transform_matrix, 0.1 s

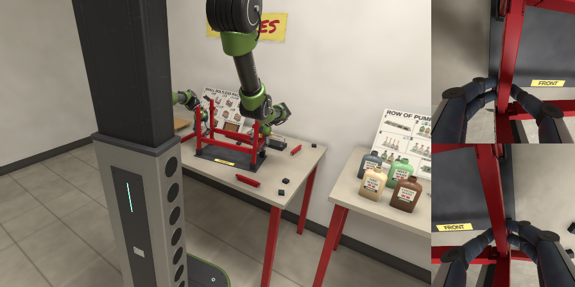R 567 -190 853, -16 11 -98, -5 -99 -10, 12, tips 0 -17 146, 12 12 146, -12 12 146. L 573 156 855, -11 -15 -98, 0 -99 15, 12, tips 0 15 146, 12 -15 145, -12 -15 146. Base. Camera -633 -518 1477, 81 39 -44, 44 -90 1
right matrix: 0.986 -0.049 -0.157 0.567 -0.033 -0.994 0.106 -0.190 -0.161 -0.099 -0.982 0.853; gripper: 0.012; thumb: 0.000 -0.017 0.146; index: 0.012 0.012 0.146; middle: -0.012 0.012 0.146
left matrix: 0.994 -0.004 -0.113 0.573 -0.021 -0.989 -0.148 0.156 -0.111 0.150 -0.982 0.855; gripper: 0.012; thumb: 0.000 0.015 0.146; index: 0.012 -0.015 0.145; middle: -0.012 -0.015 0.146
base: 0.000 0.000 0.000

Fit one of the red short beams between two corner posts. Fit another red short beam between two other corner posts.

right matrix: 0.986 -0.050 -0.157 0.567 -0.033 -0.994 0.106 -0.190 -0.162 -0.100 -0.982 0.850; gripper: 0.016; thumb: 0.000 -0.020 0.146; index: 0.012 0.014 0.146; middle: -0.012 0.015 0.146
left matrix: 0.994 -0.004 -0.114 0.573 -0.021 -0.989 -0.149 0.156 -0.112 0.150 -0.982 0.854; gripper: 0.016; thumb: 0.000 0.017 0.145; index: 0.012 -0.018 0.145; middle: -0.012 -0.018 0.145
